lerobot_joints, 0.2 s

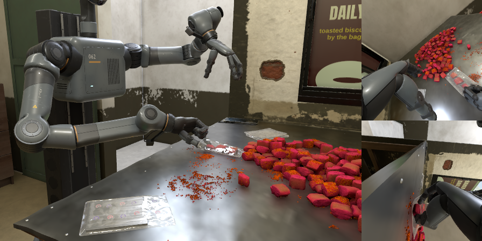R joints 19 37 -50 112 3 -26 -24, 582 3 24, 85 8 -52, 2 98 19, 14, tips 17 25 123, 25 68 125, 6 43 74, -13 40 66. L joints 71 62 -40 100 -115 90 -133, 583 124 252, 0 0 -100, -100 0 0, 96, tips 17 13 122, 29 -106 123, 6 -107 125, -18 -107 121. Torso joints 525. Camera 966 -872 312, -47 85 -21, 87 49 1
{"right_j1.pos": 19.5, "right_j2.pos": 36.9, "right_j3.pos": -50.0, "right_j4.pos": 112.4, "right_j5.pos": 2.8, "right_j6.pos": -25.7, "right_j7.pos": -23.5, "right_grip.pos": 15, "right_thumb_x.pos": 16.5, "right_thumb_y.pos": 24.8, "right_thumb_z.pos": 123.1, "right_index_x.pos": 25.4, "right_index_y.pos": 67.6, "right_index_z.pos": 124.7, "right_middle_x.pos": 5.6, "right_middle_y.pos": 43.0, "right_middle_z.pos": 73.9, "right_ring_x.pos": -13.1, "right_ring_y.pos": 39.7, "right_ring_z.pos": 65.6, "left_j1.pos": 71.5, "left_j2.pos": 61.6, "left_j3.pos": -40.3, "left_j4.pos": 100.0, "left_j5.pos": -114.9, "left_j6.pos": 90.1, "left_j7.pos": -133.0, "left_grip.pos": 100, "left_thumb_x.pos": 16.8, "left_thumb_y.pos": 12.6, "left_thumb_z.pos": 122.0, "left_index_x.pos": 29.1, "left_index_y.pos": -106.0, "left_index_z.pos": 123.5, "left_middle_x.pos": 5.6, "left_middle_y.pos": -106.9, "left_middle_z.pos": 124.6, "left_ring_x.pos": -18.0, "left_ring_y.pos": -107.0, "left_ring_z.pos": 121.0, "t1.pos": 524.8}

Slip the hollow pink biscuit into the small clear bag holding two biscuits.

{"right_j1.pos": 19.5, "right_j2.pos": 36.9, "right_j3.pos": -50.0, "right_j4.pos": 112.4, "right_j5.pos": 2.8, "right_j6.pos": -25.7, "right_j7.pos": -23.5, "right_grip.pos": 17, "right_thumb_x.pos": 16.6, "right_thumb_y.pos": 24.2, "right_thumb_z.pos": 123.1, "right_index_x.pos": 25.1, "right_index_y.pos": 68.1, "right_index_z.pos": 124.7, "right_middle_x.pos": 5.6, "right_middle_y.pos": 44.3, "right_middle_z.pos": 75.3, "right_ring_x.pos": -13.4, "right_ring_y.pos": 39.7, "right_ring_z.pos": 66.2, "left_j1.pos": 71.5, "left_j2.pos": 61.6, "left_j3.pos": -40.3, "left_j4.pos": 100.0, "left_j5.pos": -114.9, "left_j6.pos": 90.1, "left_j7.pos": -133.0, "left_grip.pos": 100, "left_thumb_x.pos": 16.8, "left_thumb_y.pos": 12.6, "left_thumb_z.pos": 122.0, "left_index_x.pos": 29.1, "left_index_y.pos": -106.0, "left_index_z.pos": 123.5, "left_middle_x.pos": 5.6, "left_middle_y.pos": -106.9, "left_middle_z.pos": 124.6, "left_ring_x.pos": -18.0, "left_ring_y.pos": -107.0, "left_ring_z.pos": 121.0, "t1.pos": 524.9}
